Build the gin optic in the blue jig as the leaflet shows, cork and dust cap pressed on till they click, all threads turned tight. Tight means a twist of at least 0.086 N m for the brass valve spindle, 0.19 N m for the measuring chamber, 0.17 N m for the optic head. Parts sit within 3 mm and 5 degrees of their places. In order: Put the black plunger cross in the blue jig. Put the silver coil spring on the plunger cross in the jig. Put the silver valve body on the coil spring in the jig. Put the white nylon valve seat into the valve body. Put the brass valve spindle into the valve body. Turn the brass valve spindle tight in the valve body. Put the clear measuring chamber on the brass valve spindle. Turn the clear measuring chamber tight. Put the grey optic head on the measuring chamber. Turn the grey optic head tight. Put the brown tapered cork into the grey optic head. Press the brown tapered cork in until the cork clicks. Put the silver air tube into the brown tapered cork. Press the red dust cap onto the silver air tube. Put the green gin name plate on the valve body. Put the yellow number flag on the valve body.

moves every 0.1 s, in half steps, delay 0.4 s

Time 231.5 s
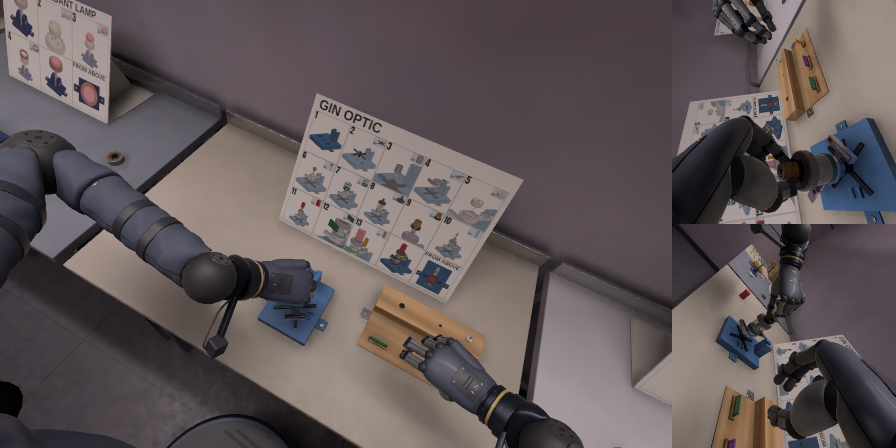C555 R554653285485587546426460553024t515527624i524566626m506566626r490540566l479539560e590575189 L498657320508586550401503512007t516468624i515438625m506455563r490457556l478458551e401603340

Lt500502500i500498500
Lt500503500i500497500
Lt500504500i500497500
Lt500506500i500495500m500500502r500501502l500501501
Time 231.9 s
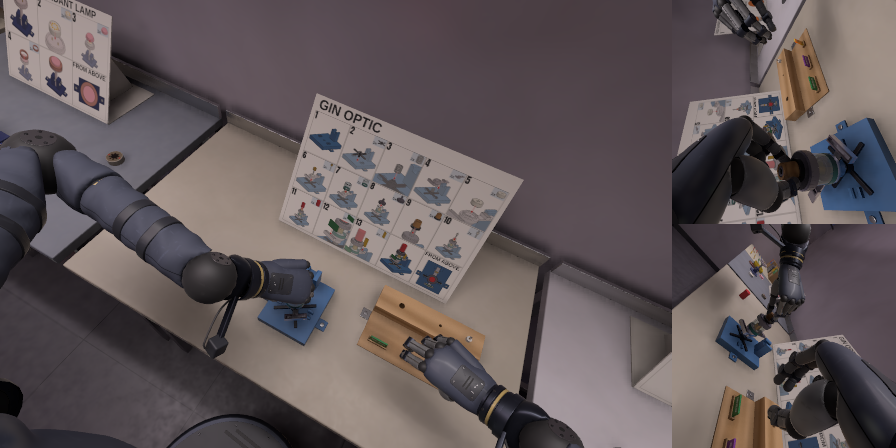C555 R554653285485587546426460553024t515527624i524566626m506566626r490540566l479539560e590575189 L498657320508586550401503512008t516469624i515437626m506455563r490457556l478458551e401603340

Lt499505500m500501506r500502506l501502505
Lr500501504l500501504
Lm500500506r501503504l501502504
Li499500500m500500506r501502504l501502503
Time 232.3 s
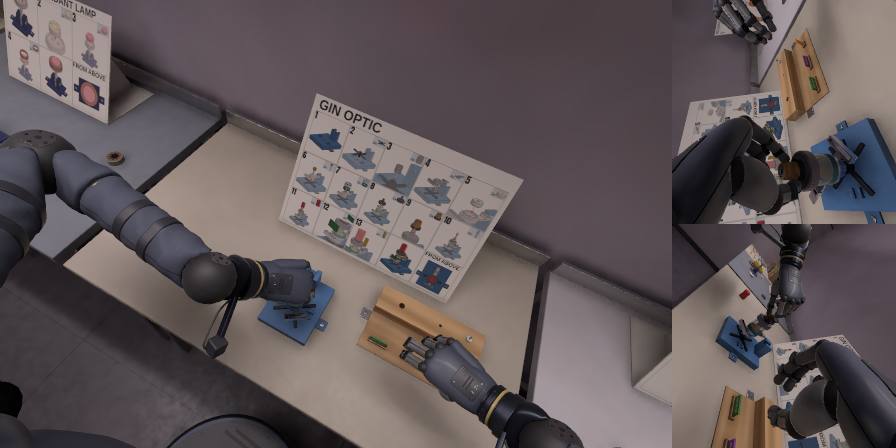C555 R554653285485587546425460553024t515527624i524566626m506566626r490540566l479539560e590575189 L498657320509586550401503512015t516473624i516433626m506455563r490457556l478458551e401603340

Lm500501504l501501503
Lm500501503r500500502
Lr499500502l500500502
Lm500500501
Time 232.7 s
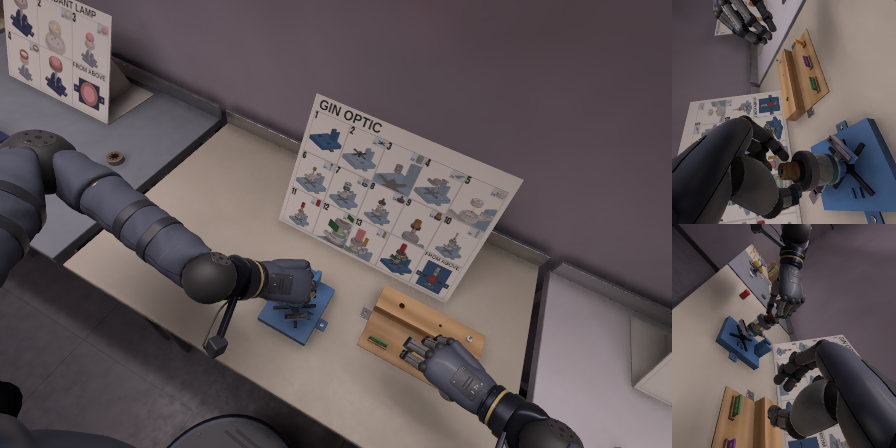C555 R554653285485587546426460553024t515527624i524566626m506566626r490540566l479539560e590575189 L498657320509586550401503512019t515476624i515430626m506456571r490460562l479461556e401603340

Lr500499502l500500501
Rt500498500i500503500m500499499 Lr500499501
Rt500488502i498514502m499489490
Rt500474501i495528501m499481473
Rt501468499i496533498m500479461
Rt501472497i495525496m501490462
Ri495513497m501499478
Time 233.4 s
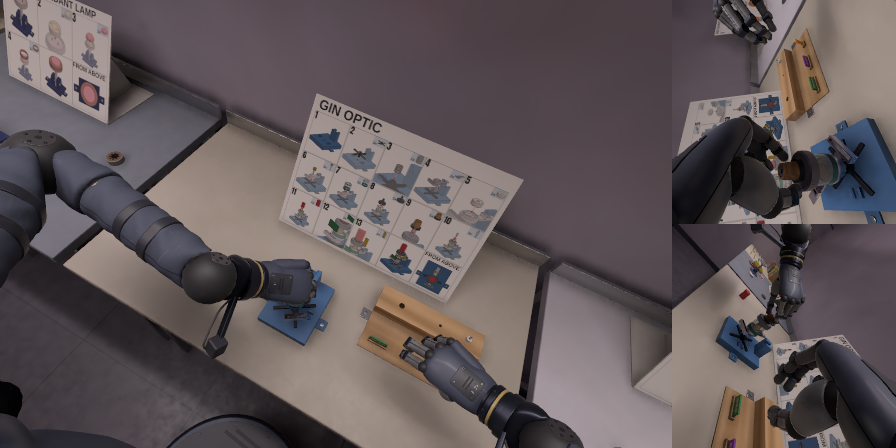C555 R554653285485587546426460553028t514524625i523571626m506562623r490540566l479539560e590575189 L498657320508586550401503512018t515477624i515430626m507457574r490460566l479461559e401603340

Rm500501489
hold
Rt500501500i500498500 Lt500499500i500503500
R490500493503496497500t500509501i500491501 Lt500495500i501506500
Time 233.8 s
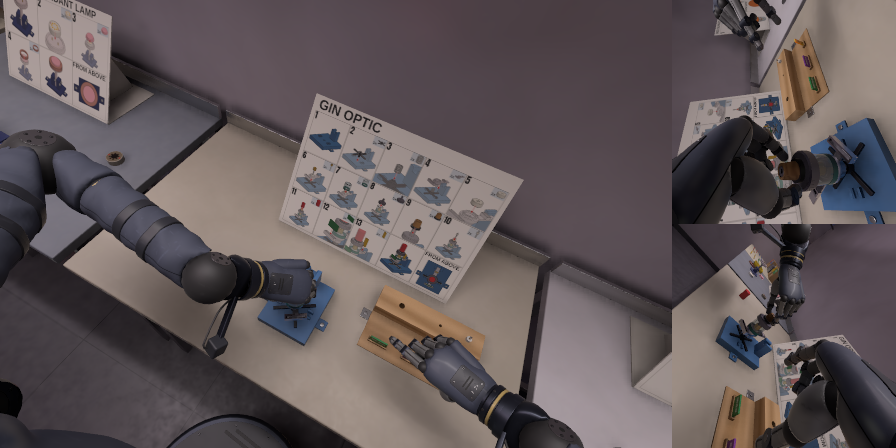C555 R554653285485587546426460553070t515490624i517605624m506544578r490540566l479539560e590575189 L498657320508586550401503512018t515477624i515430626m507457574r490460566l479461559e401603340

R477500483509492495500t500514501i500488501e499516473
R460500471512488492500t500515501i500491500e496530459 Li500506500
R446504465516486489500t500513500e494540454 Lt500496500i500506500
R431508469519484487500t500513500i500494499e496540465 Li500506500
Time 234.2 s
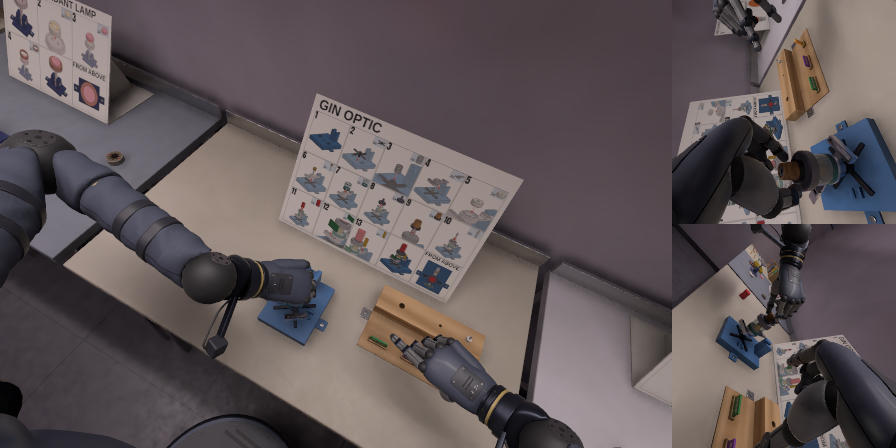C555 R553653285486587547425460552066t515491624i515599626m506544575r490540566l479539560e590575188 L498657320508586550401503512016t515475624i515432626m507457574r490460566l479461559e401603340

R419514475523480484500t500513500i500491499e497544481 Lt500496500i500500499e500500500
R414520488523478482500t500512500i500490500e501546503 Lt500497499i501507498e500500500
R415526499523480482500t500510500i500489500 Lt500490497i502513496m500500498r500500498l500499498
R416532511523482482500t500508500i500488500 Lt501485495i503520494m500500497r500500497l501500497
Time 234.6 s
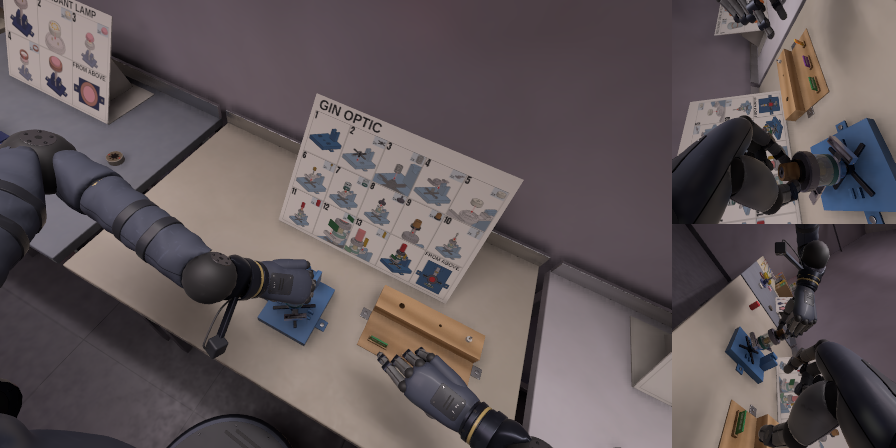C555 R542654279487582555417461539043t515508624i515589626m506544575r490540566l479539560e589582180 L498656319508586550401503512009t515471624i515438626m507457574r490460566l479461559e401603340

R419536519523482482500t500508500i500488500 Lt501483495m500500497l501499497
R426538528522482479500t500502499i500496499m500500499r500500499 Lm500500497r500500497l501499497
R431542537523482478500t500499500i500499500r500499500 Lm500500497r500500497
R438546547523482478500t499500500i500498500r500499500 Lm500500497l500500498
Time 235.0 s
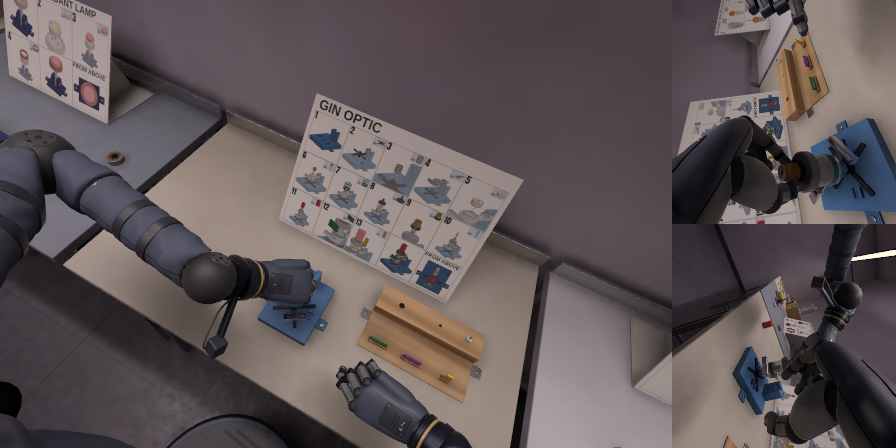C555 R524659279489573567407468520023t515522624i515575626m506544575r490540566l479539560e590593185 L498657320509586550401503512007t515470624i515439626m507456572r490460564l479461558e401603340

R444548552523484478500t500507499i500491499m500500499r500500499l500500499 Lm500500497r500500497l500500498
R455546552522486479500t500501500i500499500 L500498500
R465544550520488480500t500503500i500497500m500500501r500501500l501500500 Lm500500497r500499497l500499498
R474536543516492483500t501507498i501493498m500500499r500500499l501500499 L498496499
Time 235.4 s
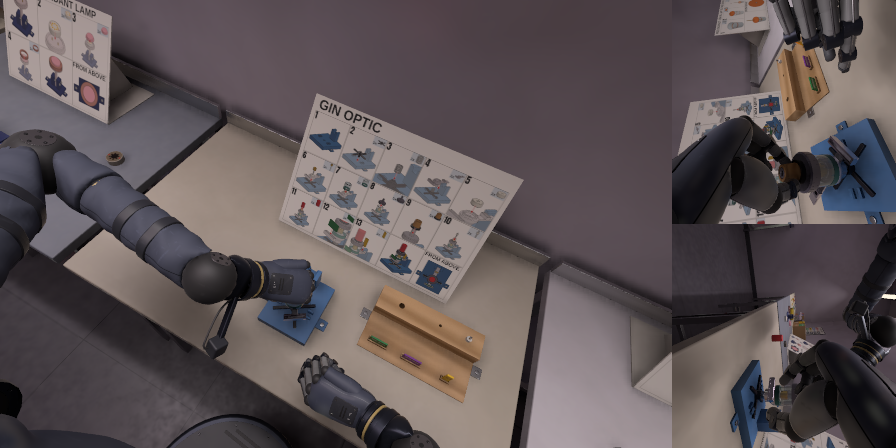C555 R509668287490563577402481503018t515524624i515570625m506544574r490540566l479539560e589606200 L498656320509586550401503512007t515470624i515440626m507456569r490460561l479460555e401603340

R483528534511494485500t500499500i499500500m500500501r500500501l500500501 L498492499m500500497l500499498
R491516520506496492500t500498501 L500490500m500499498r500499499
Ri499505501l500500501 L500490500
R500500500 L501492498
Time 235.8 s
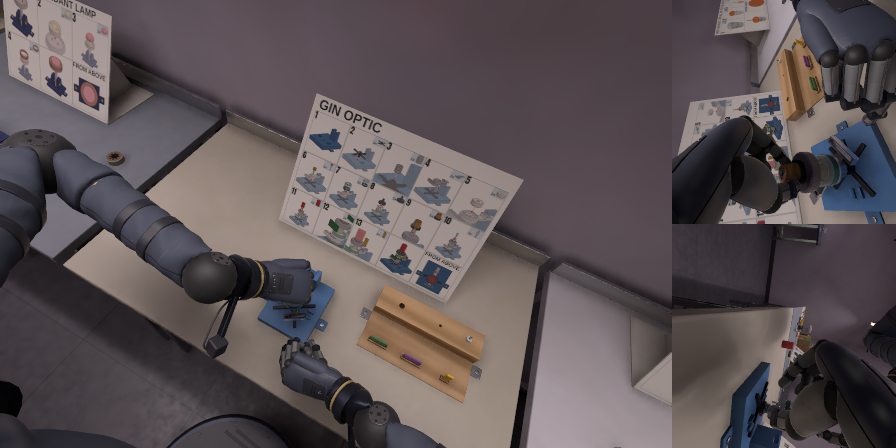C555 R501677298492552585400496492010t515529624i516564625m506544574r490540565l479539559e584617213 L498656320508586550401502512007t515470624i515440626m507456565r490459558l478459552e401603340

L501492498t502482494m500500499r499499499
hold
hold
hold
